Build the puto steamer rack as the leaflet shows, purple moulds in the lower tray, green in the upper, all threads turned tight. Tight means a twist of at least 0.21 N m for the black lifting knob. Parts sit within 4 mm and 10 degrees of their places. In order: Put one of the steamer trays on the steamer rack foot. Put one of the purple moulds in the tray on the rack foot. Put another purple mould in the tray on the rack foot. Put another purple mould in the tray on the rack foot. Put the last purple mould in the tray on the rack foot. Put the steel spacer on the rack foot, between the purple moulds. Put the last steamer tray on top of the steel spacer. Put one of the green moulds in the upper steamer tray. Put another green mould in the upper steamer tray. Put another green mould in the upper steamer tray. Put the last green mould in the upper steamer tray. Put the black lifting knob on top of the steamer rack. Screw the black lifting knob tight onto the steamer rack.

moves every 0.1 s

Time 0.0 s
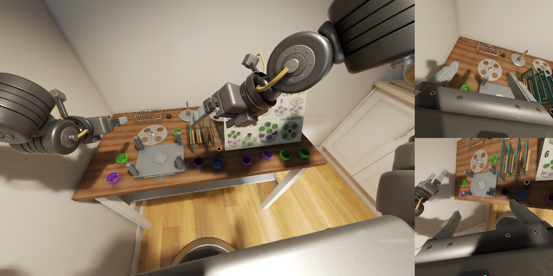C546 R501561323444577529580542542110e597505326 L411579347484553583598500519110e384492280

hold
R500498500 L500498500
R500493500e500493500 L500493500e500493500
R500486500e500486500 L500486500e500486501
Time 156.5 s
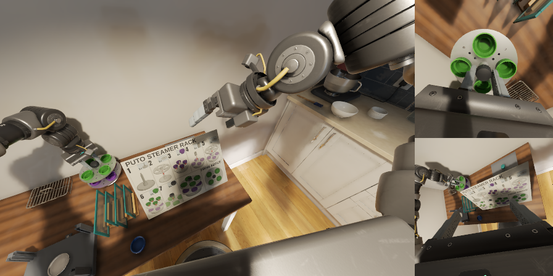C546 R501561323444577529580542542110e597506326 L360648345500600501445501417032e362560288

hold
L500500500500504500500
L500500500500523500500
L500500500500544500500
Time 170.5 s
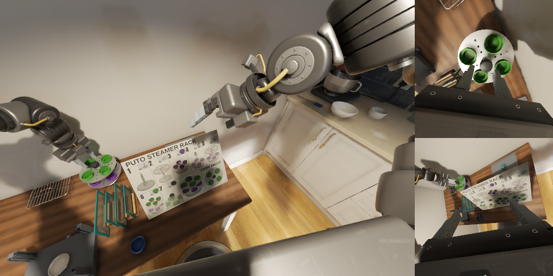C547 R501561323444577529580542542110e597506326 L360638342501600500529500596047e361544286

L497474474
L496477473
L497481477
L498486484
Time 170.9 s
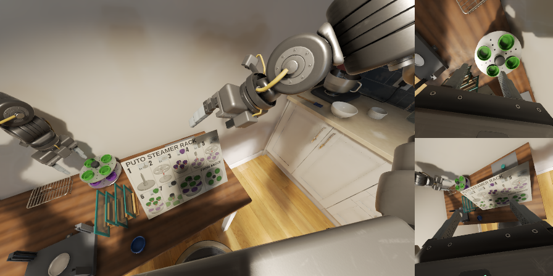C546 R501561323444577529580542543110e597506326 L359628332501600500529499596070e354538275

L500492491
L500497496
L500499499
hold
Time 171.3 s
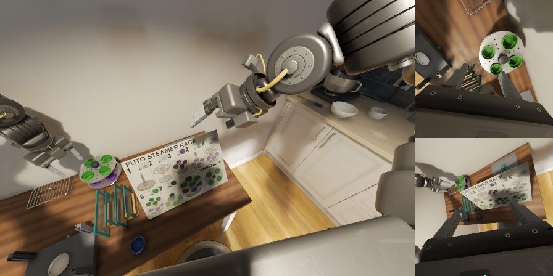C546 R501561323444577529580542542110e597506326 L359625329501600500529500596070e352537272

hold
hold
hold
hold
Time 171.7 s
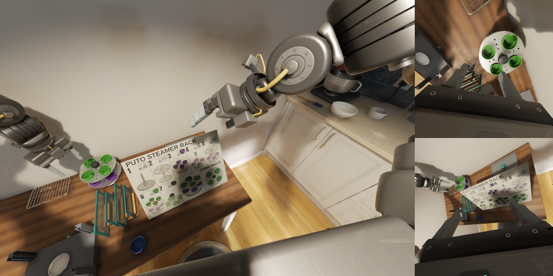C546 R501561323444577529580542542110e597506326 L359625329501600500529500596070e353537272

hold
hold
hold
hold
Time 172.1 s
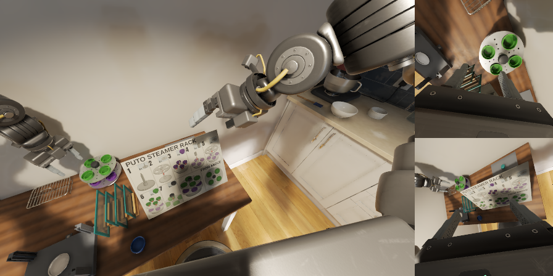C546 R501561323444577529580542542110e597506326 L359625329501600500529500596070e353537272

done
